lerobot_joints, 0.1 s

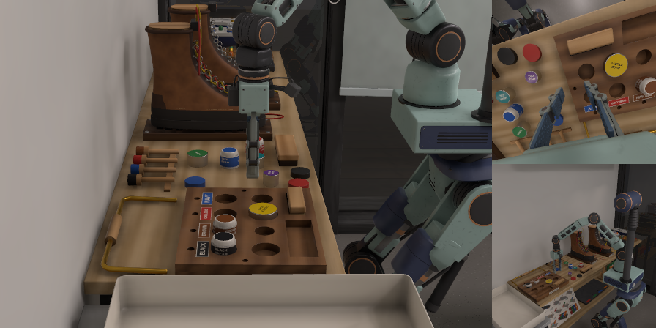R joints -22 38 18 90 -13 55 45, 478 312 95, 0 0 -100, 1 100 0, 49. Torso joints 330. Base. Camera 536 1825 687, -3 -93 -37, -100 3 1
{"j1.pos": -22.1, "j2.pos": 37.8, "j3.pos": 18.1, "j4.pos": 89.6, "j5.pos": -13.4, "j6.pos": 54.7, "j7.pos": 45.1, "grip.pos": 36, "t1.pos": 330.2, "forward.pos": 0.0, "left.pos": 0.0, "turn_left.pos": 0.0}

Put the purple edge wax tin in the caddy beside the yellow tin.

{"j1.pos": -18.7, "j2.pos": 33.4, "j3.pos": 18.3, "j4.pos": 97.5, "j5.pos": -12.6, "j6.pos": 51.2, "j7.pos": 42.9, "grip.pos": 36, "t1.pos": 330.2, "forward.pos": 0.0, "left.pos": 0.1, "turn_left.pos": 0.0}
